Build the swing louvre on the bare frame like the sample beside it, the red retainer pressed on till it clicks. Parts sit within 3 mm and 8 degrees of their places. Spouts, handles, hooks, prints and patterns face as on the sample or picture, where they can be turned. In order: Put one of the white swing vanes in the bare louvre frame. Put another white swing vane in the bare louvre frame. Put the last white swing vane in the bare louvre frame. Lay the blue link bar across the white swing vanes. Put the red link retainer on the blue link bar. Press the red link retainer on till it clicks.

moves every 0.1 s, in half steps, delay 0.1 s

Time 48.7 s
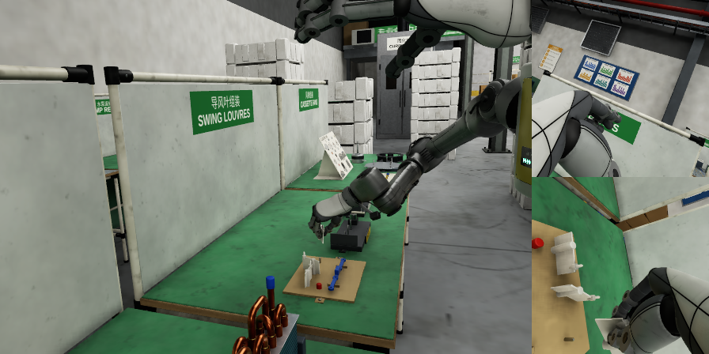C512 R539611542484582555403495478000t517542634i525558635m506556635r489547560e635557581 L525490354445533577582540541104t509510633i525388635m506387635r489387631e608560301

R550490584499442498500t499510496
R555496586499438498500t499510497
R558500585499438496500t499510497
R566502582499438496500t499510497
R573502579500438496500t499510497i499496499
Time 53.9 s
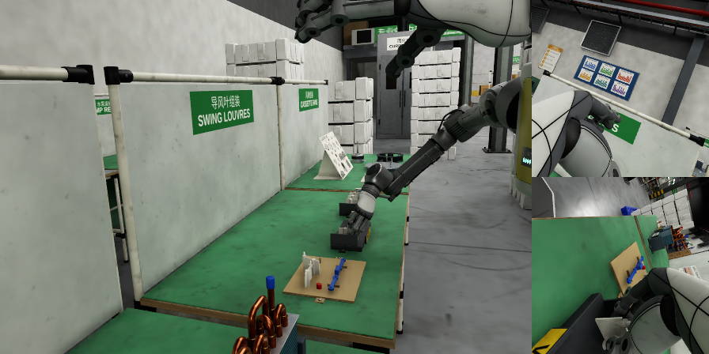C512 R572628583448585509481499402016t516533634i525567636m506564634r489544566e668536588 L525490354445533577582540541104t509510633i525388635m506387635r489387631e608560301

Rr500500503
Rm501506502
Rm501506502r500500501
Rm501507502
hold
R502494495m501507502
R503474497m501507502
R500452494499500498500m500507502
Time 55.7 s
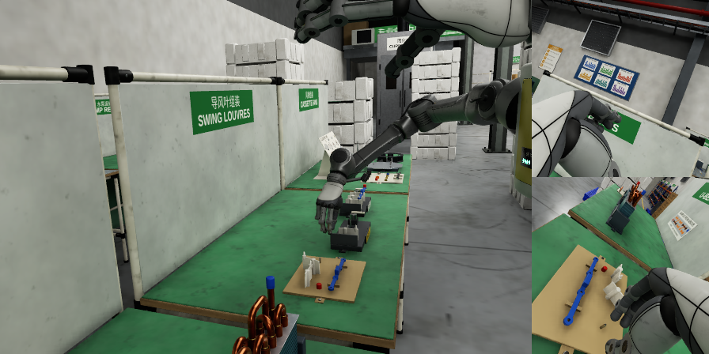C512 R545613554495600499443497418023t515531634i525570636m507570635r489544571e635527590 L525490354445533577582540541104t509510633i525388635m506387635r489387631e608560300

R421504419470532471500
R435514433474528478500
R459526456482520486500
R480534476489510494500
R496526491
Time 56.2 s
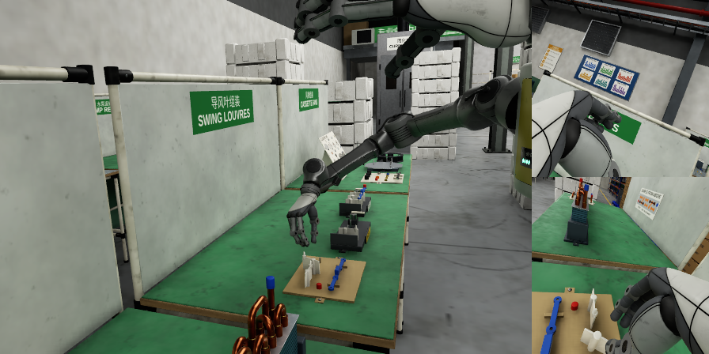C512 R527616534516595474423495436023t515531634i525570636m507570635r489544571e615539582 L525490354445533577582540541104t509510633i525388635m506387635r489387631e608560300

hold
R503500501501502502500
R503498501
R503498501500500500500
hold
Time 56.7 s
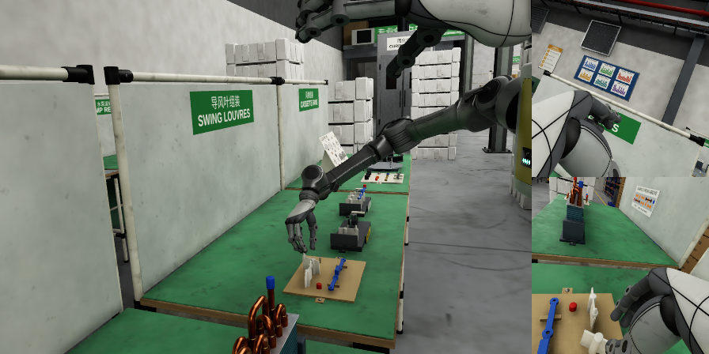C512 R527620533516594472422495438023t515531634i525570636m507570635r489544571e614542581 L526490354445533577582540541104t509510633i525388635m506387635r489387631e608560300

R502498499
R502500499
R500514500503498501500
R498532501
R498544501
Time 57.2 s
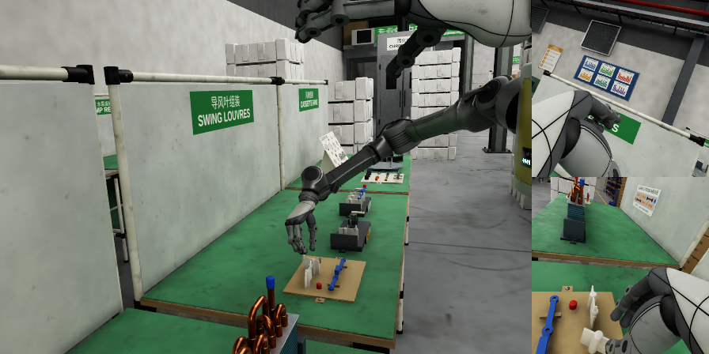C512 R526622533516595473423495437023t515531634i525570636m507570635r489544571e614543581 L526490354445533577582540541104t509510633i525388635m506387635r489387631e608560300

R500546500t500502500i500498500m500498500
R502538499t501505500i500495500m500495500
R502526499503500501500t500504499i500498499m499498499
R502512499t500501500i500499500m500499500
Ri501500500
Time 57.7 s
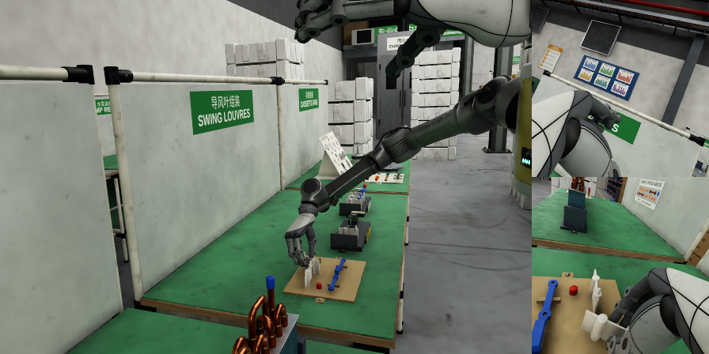C512 R526631533516595473423496437016t516535634i525567635m507567635r489544571e612550577 L525490354445533577582540541104t509510633i525388635m506387635r489387631e608560300

Rt500503500i500497500m500498500
Rt500500501i500499500m500499500
R503498501t500503500i500496500m500496500
Rt501504500i500496500m500495500
Rt501505500i500495500m500495500
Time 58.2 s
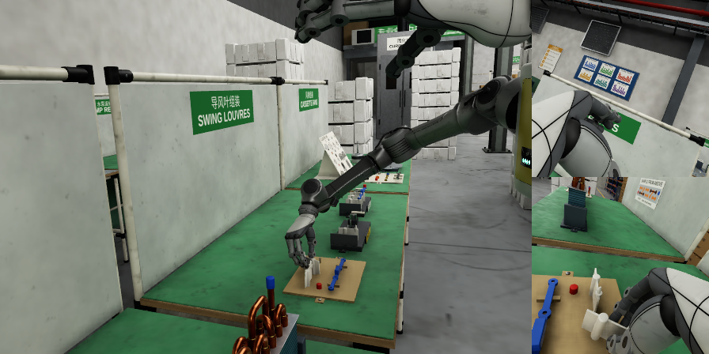C512 R526632533516595474423496437012t516536634i526564635m507565635r489544571e612550577 L525490354445533577582540541104t509510633i525388635m506387635r489387631e608560300

R502498499t501504500i500495500m500495500
Rt501504500i500495500m500495500
Rt501504500i500495500m500495500
Rt500502500i500496500m500496500
Rt500504499i499498499m500499499
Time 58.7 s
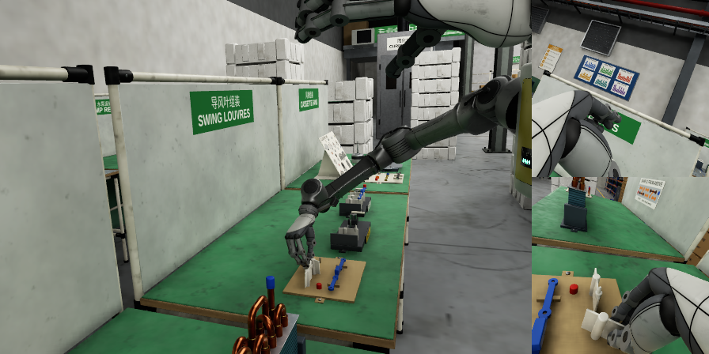C512 R526632533516595474423496437000t517541635i526558636m507558636r489544571e612550577 L525490354445533577582540541104t509510633i525388635m506387635r489387631e608560300

Rt501509497i499497498m499497498r500500497
R502498499t501513495i498496498m499496497
R502486499t501511496r500500497
R502470499t501511496i498494498m500494497r500500497
R500450500t501511497r500500497
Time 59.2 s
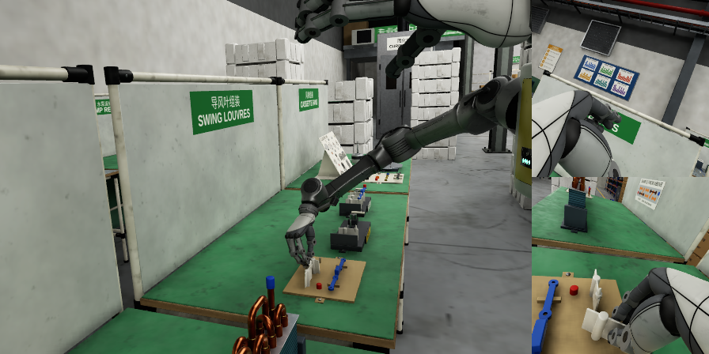C512 R526630533516595474423496437000t517543634i525558636m507557635r489544568e612550578 L525490354445533577582540541104t509510633i525388635m506387635r489387631e608560300

R502440499t501511497r500500497
R503438501t501511497m499495498r500501497
R504448500t501511496r500501497
R502466499t500511496r500501497
Rt500511496
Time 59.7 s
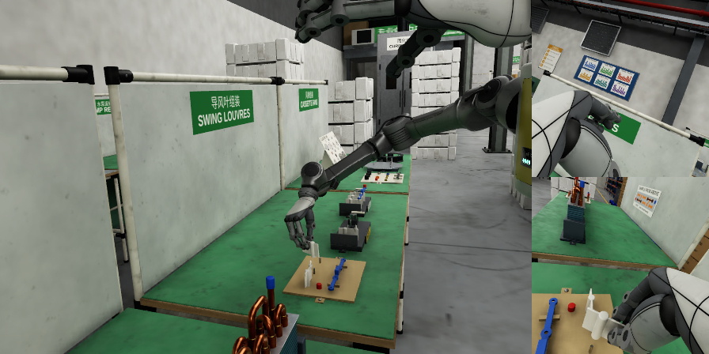C512 R526617533516595474423496437000t517543634i525558636m507557635r489545563e613540581 L526490354445533577582540541104t509510633i525388635m506387635r489387631e608560300

Rt500511496r500501498
Rt500511496
Rt500511496r500502499
Rt500511496
R503484503500502500500t500511496
R507462506500506500500t500511496
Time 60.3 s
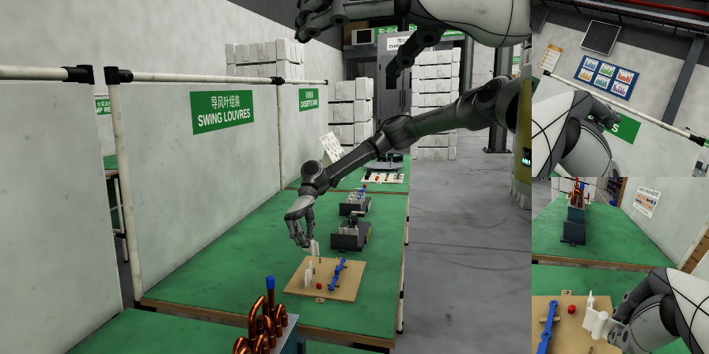C512 R526616533516595474423496437000t517543634i525558636m507557635r489547560e614540582 L525490354445533577582540541104t509510633i525388635m506387635r489387631e608560300

R515452518500518500500t500511497
R531460535498538501500t499511497
R545476549499554503500t499511496
R549488554499560503500t499511496
R549496554501562502500t499511496
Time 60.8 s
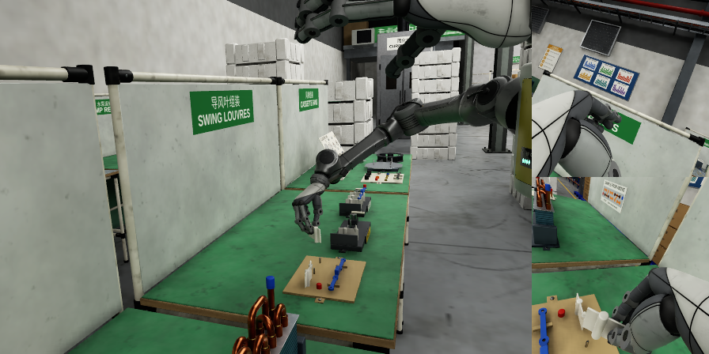C512 R532608541507595470407495462000t517543634i525558636m507557635r489547560e625529588 L526490354446533577582540541104t509510633i525388635m506387635r489387631e608560300

R546500553500562500500t499511496
R545500549501560502500t499511496
R544500547501558502500t499511496e511416500
R543496550501558502500t499511496e507430497
R548500557502562499500t499511496e516450498
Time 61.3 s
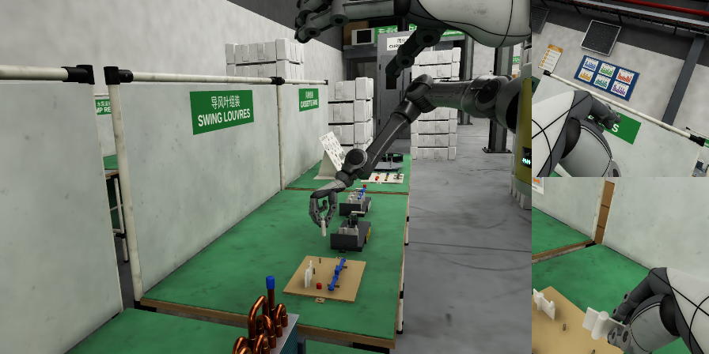C512 R543608554489595471401494515000t517543634i525558636m507557635r489547560e635509591 L525490354445533577582540541104t509510633i525388635m506387635r489387631e608560300

R549500556503562501500t499511496i499494498e516468498
R551502555503562501500t498511496
R548500552503562501500t498511496
R545502551502562499500t498511496
R545500549504562499500t498511496
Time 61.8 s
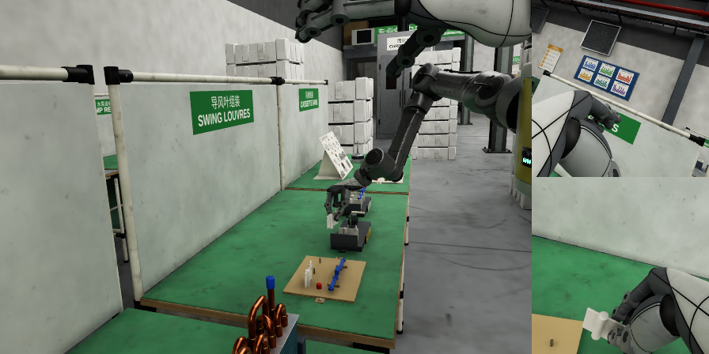C512 R554607569475595481424492565000t517542634i525557636m507557635r489547560e641500590 L526490354445533577582540541104t509510633i525388635m506387635r489387631e608560301

R545500549504562499500t498511496
R543500550504562499500t498511496
R543500550502562499500t498511496
R542502548502560499500t498511496
R542502548501562497500t498511496
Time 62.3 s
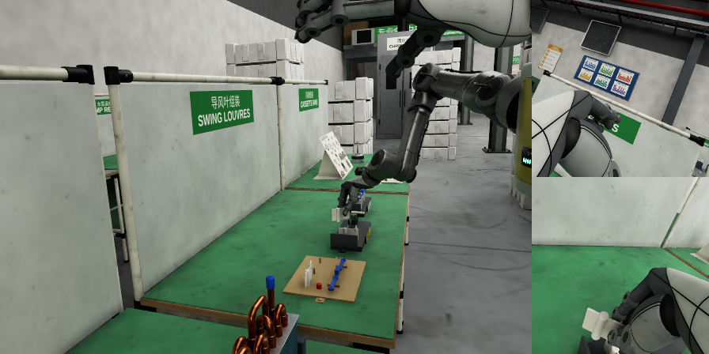C512 R565607583469595499470492595000t517542634i525557636m507557635r489547560e642500590 L525490354445533577582540541104t509510633i525388635m506387635r489387631e608560301

R538500548501558497500t498511496
R531500542502552499500t497511496m500496498
R529502536504546499500t497511496e494524502
R525514531501542497500t497511496e508552505
R522530528499538498500t497511496e518572508
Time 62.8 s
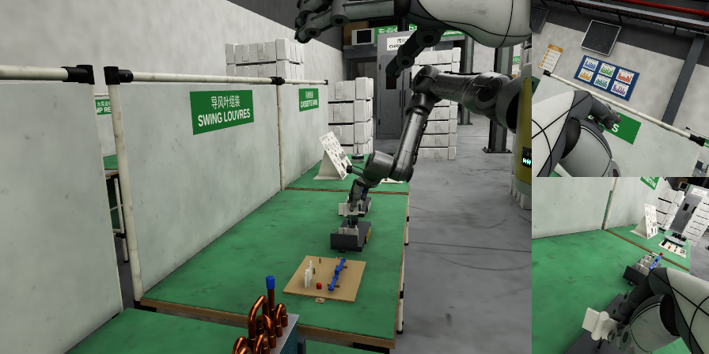C512 R574608595473595514516490598000t517542634i525557636m507557635r489547560e641502590 L525490354445533577582540541104t509510633i525388635m506387635r489387631e608560301

R519542523500528500500t497511496e515576505
R511546511502514499500t497511496e505568502 Le500500500
R503534503t497511496
R499516498t497511496i499494498
Rt497511496
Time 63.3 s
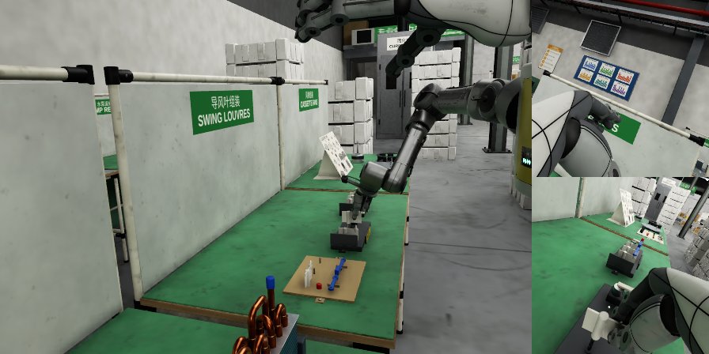C512 R577618599477596518532490594000t517542634i525557636m507557635r489547560e644517592 L525490354445533577582540541104t509510633i525388635m506387635r489387631e608560300

Rt497511496
Rt497511496
R503500501501502502500t497511496i499495498
R501502502499504503500t497511496e506516500
R500506500499504503500t497511496
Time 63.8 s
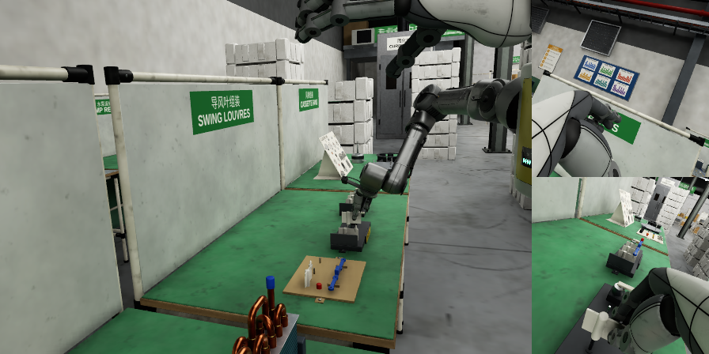C512 R577618599476595519533490594000t517542634i526557636m507557635r489547560e643518592 L525490354445533577582540541104t509510633i525388635m506387635r489387631e608560300

R502510499t497511496
R502510499t496511496
R502510499t496511496
R502508499t496511496
Rt496511496
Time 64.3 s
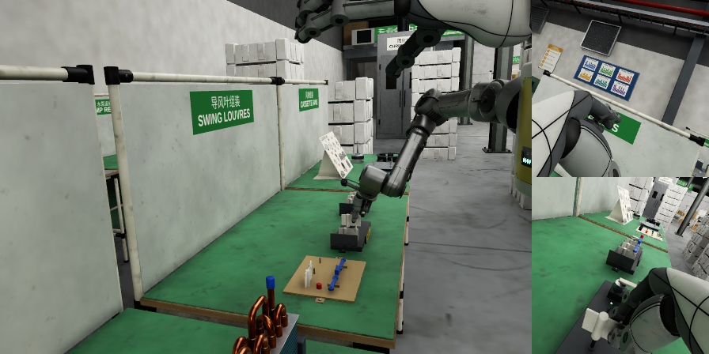C512 R577621599476595518534491594000t517542634i526557636m507557635r489547560e644522591 L525490354445533577582540541104t509510633i525388635m506387635r489387631e608560300

Rt496511496
Rt496511496
Rt496511496
R502504499t496511496
R502514499500502500500t496511496
R502522499t496511496
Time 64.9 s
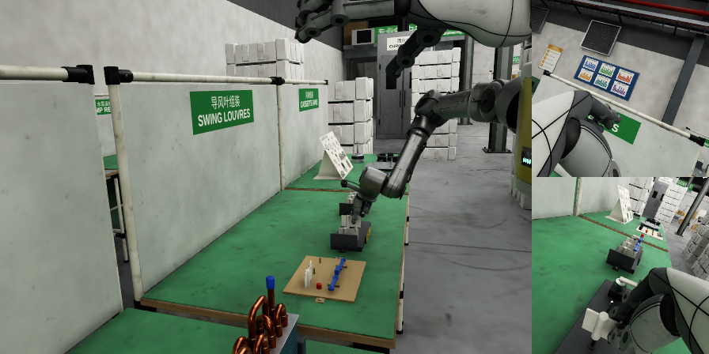C512 R577622599476595518534491594000t517542634i526557636m507557635r489547560e644522591 L525490354445533577582540541104t509510633i525388635m506387635r489387631e608560300

R502522499t496511496
R502522499t496511496
R502520499t496511496
R502514499t498505498i499498499m500498499e506522498
Rt500499500i500501500m500501500
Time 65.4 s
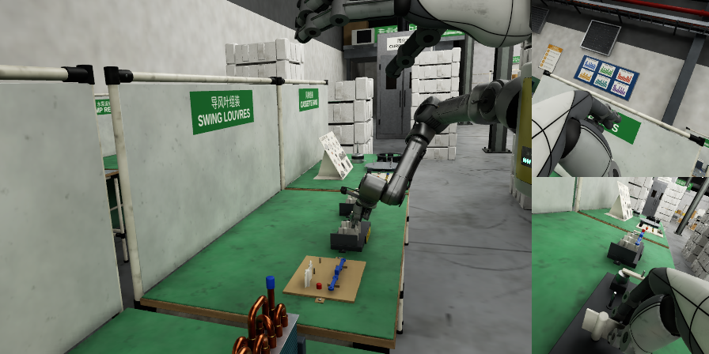C512 R577628599476595518535491593000t517542634i526557636m507557635r489547560e644528591 L525490354445533577582540541104t509510633i525388635m506387635r489387631e608560300

hold
Ri500501500m500501500
Rt500499500i500501500m500501500
Ri500502500m500502500
Rt499494500i500506500m500506500r500499501
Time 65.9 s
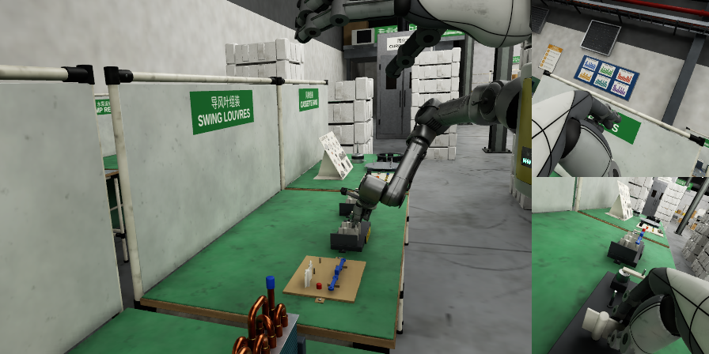C512 R577628599476595518535491593003t517540634i526559636m507559635r489547560e644530591 L525490354445533577582540541104t509510633i525388635m506387635r489387631e608560300

Rt499493500i500509500m500509500r500498505
Ri500507500m500507500r500497507
Rt500498500r500497507
Rr500499506
hold
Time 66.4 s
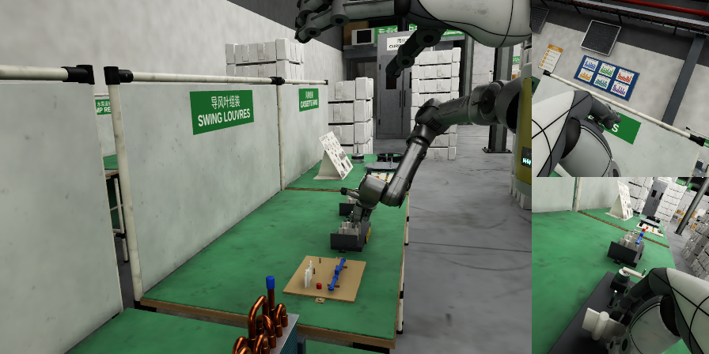C512 R577628599476595518535491593018t516533634i526568636m507567635r489543568e644530591 L525490354445533577582540541104t509510633i525388635m506387635r489387631e608560300

hold
R502474499r500500501e511492502
R501448497500498500500e523480504
R495428487500492500500e527474504
R481426469499482503500t500498500i500502500m500502500e522480502
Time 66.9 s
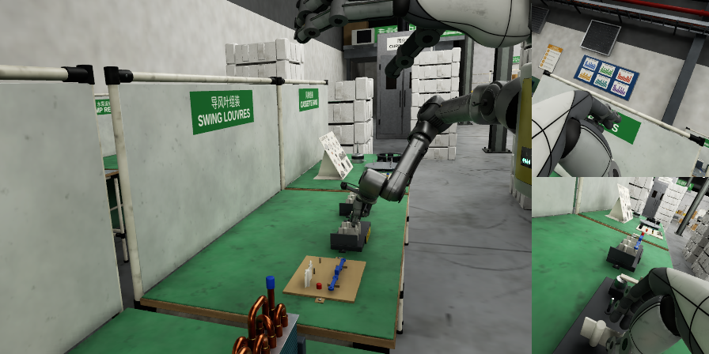C512 R577622599476595518534491594018t516534634i526568636m507568635r489543571e647527591 L525490354445533577582540541104t509510633i525388635m506387635r489387631e608560300

R460446440500466506500t500497500m500503500
R440472416502452510500i500502500
R430492401500442511500
R426498398498440511500
R427500393496438512500e483536494
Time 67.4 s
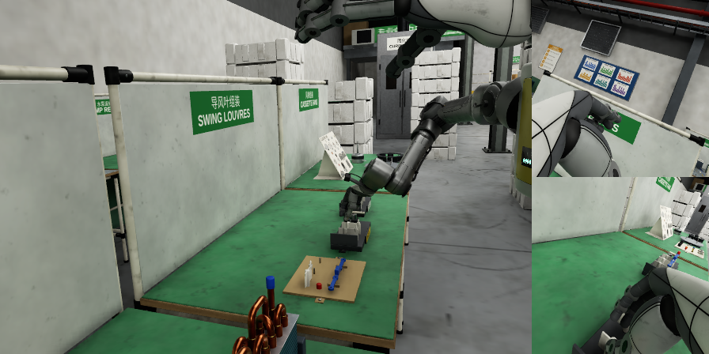C512 R563612580466594507498491600023t515531634i526570636m507570635r489543571e649528591 L525490354445533577582540541104t509510633i525388635m506387635r489387631e608560300

R426500391496436512500e476530494
R430500390494434513500
R432500389492436512500
R435500388491436510500
R436500385491436510500e464528490
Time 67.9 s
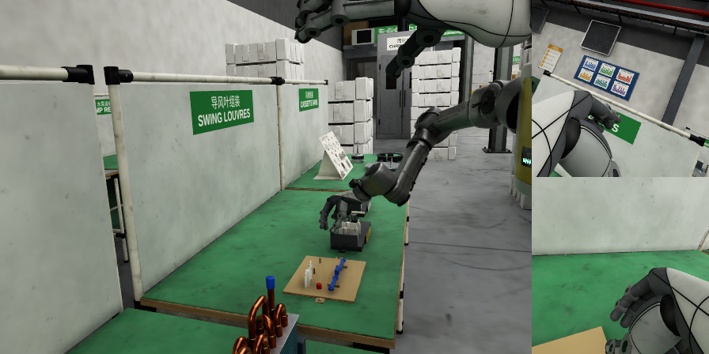C512 R544612551460590482447493584023t515531634i526570636m507570635r489543571e644537589 L525490354445533577582540541104t509510633i525388635m506387635r489387631e608560300

R439500386490434508500
R439500386490436506500
R445504397490442506500
R453514411489450504500
R468526439493466503500e459528482
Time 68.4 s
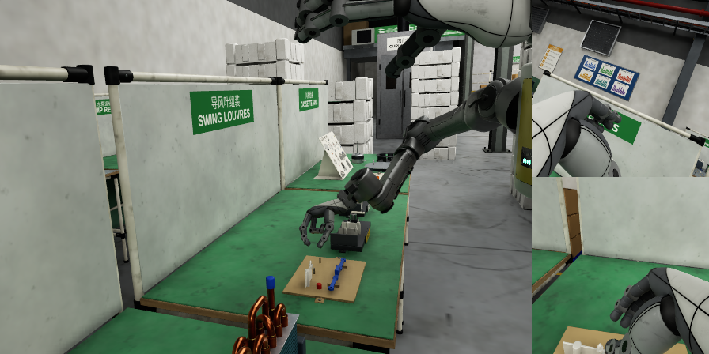C512 R530613523472586457412494546023t515531634i526570636m507570635r489543571e633544586 L525490354445533577582540541104t509510633i525388635m506387635r489387631e608560300

R483536466496480501500e474530482
R495528487e489522489
Re496512495
R502500499
hold
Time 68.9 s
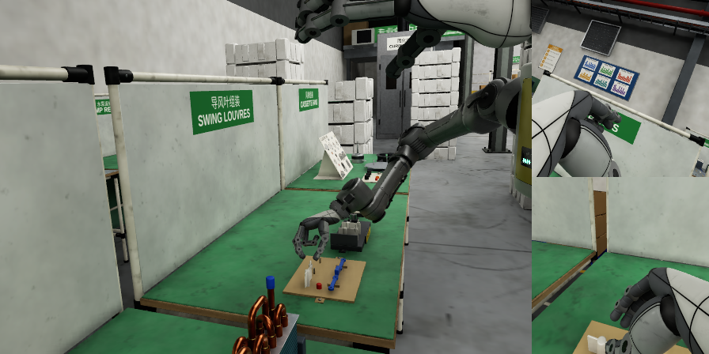C512 R526619516477584452406494535023t515531634i526570636m507570635r489543571e628549583 L526490354445533577582540541104t509510633i525388635m506387635r489387631e608560300

hold
hold
hold
R501500502
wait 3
R502516499
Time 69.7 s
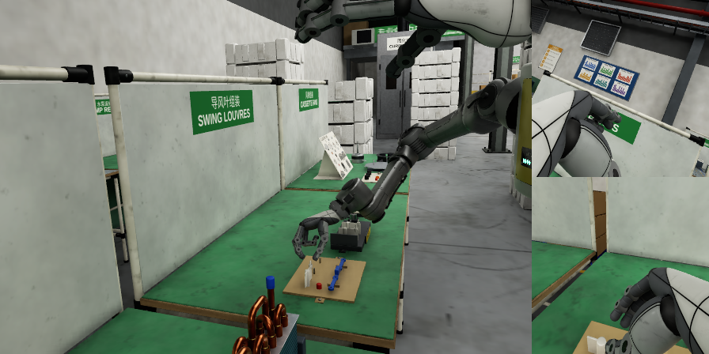C512 R526619516477584452406494535023t515531634i526570636m507570635r489543571e628550583 L525490354445533577582540541104t509510633i525388635m506387635r489387631e608560300

R502534499
R504546499
R503546501501500502500t500502500i500498500m500498500
R503542501t501505500i500495500m500495500
R502530499t500503500i500498500m500498500e501524487
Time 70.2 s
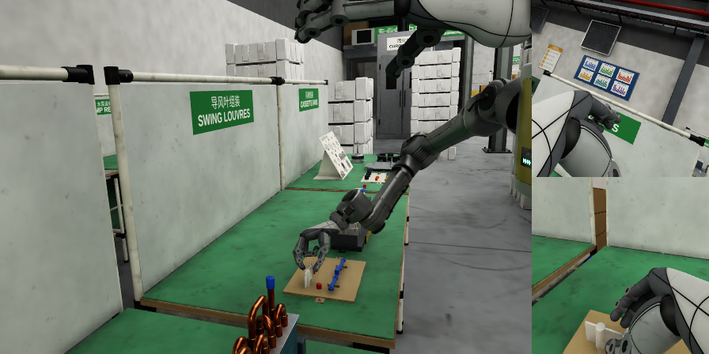C512 R526629516477584452406494535021t515532634i526569636m507569635r489543571e629557580 L525490354445533577582540541104t509510633i525388635m506387635r489387631e608560300

R502514499t500505499i499497499m500498499e497510493
Rt500501500i500499500m500499500e497504497
hold
R503498501t500504499i500497499m500498499r500500499
Rt500501500i500497500m500498500r500500501
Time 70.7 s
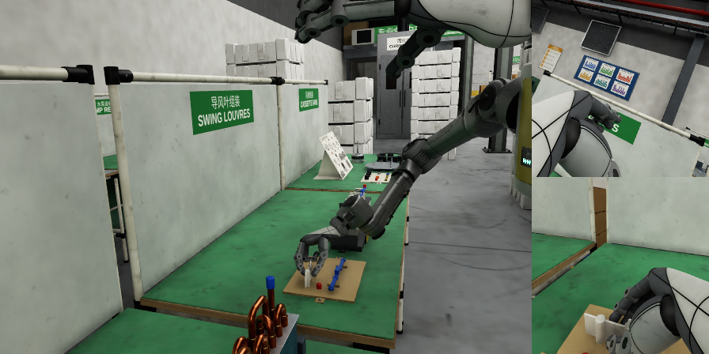C512 R526632516476584452407494535014t516535634i526566636m507566635r489543571e630560578 L525490354445533577582540541104t509510633i525388635m506387635r489387631e608560300

Rt500503500i500495500m500496500
Rt500502501r500500501
R502498499i500495500m500496500
Rt501504500i500495500m500496500
Rt501505500i500495500m500496500
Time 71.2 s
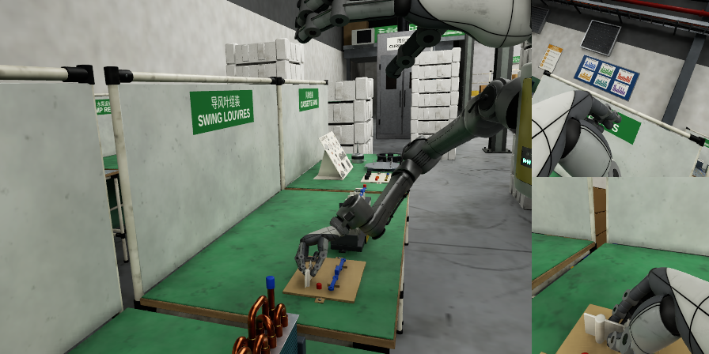C512 R526632516476584452407494535005t517539634i526559636m507561635r489543572e630560578 L525490354445533577582540541104t509510633i525388635m506387635r489387631e608560300

Rm500495500
Rt500501499i499498499m499500500
Rt500505498i499496498m500499499r500500499
Rt501510496i498494498m500497498r500500497
Rt501512496i498494498m500496498
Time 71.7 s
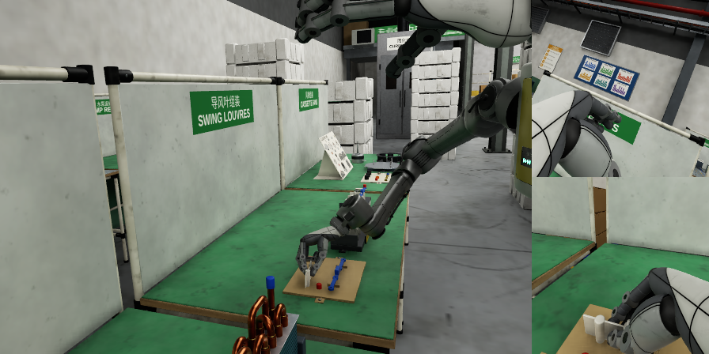C512 R526632516476584452407494535000t517541634i526557636m507558635r489543571e630560578 L525490354445533577582540541104t509510633i525388635m506387635r489387631e608560300

R503496501t501511497r500500497
R503484501t501511497i499493498m499496498r500500497
R503470501t501510497r500500497
R502452499t501510496i499493497r500500497
R502442499t501511496r500500497e488454518
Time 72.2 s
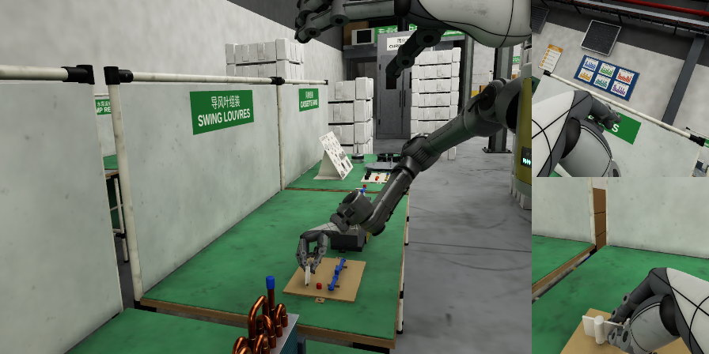C512 R526628516476584452407494535000t517542634i526556636m506558635r489544566e629558579 L525490354445533577582540541104t509510633i525388635m506387635r489387631e608560300

R503440501t501511496r500501497e488452518
R503446501t501511496r500501497e489456515
R502468499t501511496e493474509
R500486500t501511497r500501498e494490502
Rt501511497e497500499
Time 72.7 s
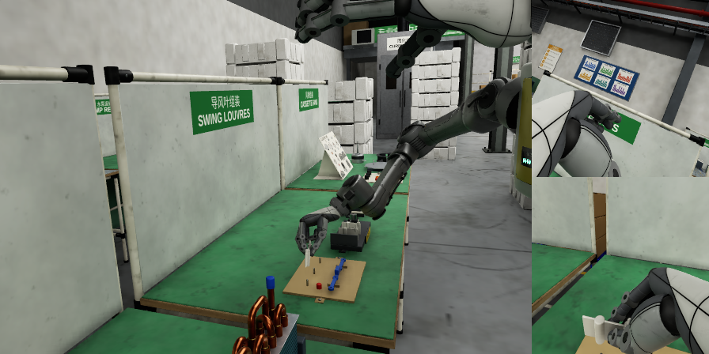C512 R526616516476584452407494535000t517542634i526556635m506558635r489545562e628548584 L525490354445533577582540541104t509510633i525388635m506387635r489387631e608560300

Rt501511497r500501499
R503494501t501511496r500501499
R507474506500504500500t500511496
R512454519500510500500t500511496
R528456549500524500500t500510496
